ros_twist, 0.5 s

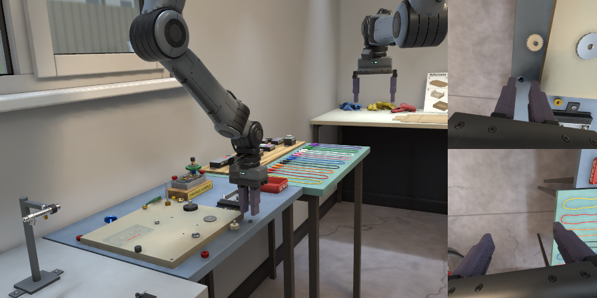R 507 -95 1099, 0 0 -100, 0 100 0, 94. L 159 194 838, 0 1 -100, 22 98 1, 23. Base. Camera -828 -188 1239, 89 40 -21, 40 -91 -6

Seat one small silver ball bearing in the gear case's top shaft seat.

right_twist: {linear: {x: 0.000, y: 0.000, z: 0.000}, angular: {x: 0.00, y: 0.00, z: 0.00}}
right_gripper: {position: 0.094}
left_twist: {linear: {x: -0.006, y: -0.004, z: -0.020}, angular: {x: 0.00, y: 0.00, z: -0.01}}
left_gripper: {position: 0.023}
cmd_vel: {linear: {x: 0.000, y: 0.000}, angular: {z: 0.000}}
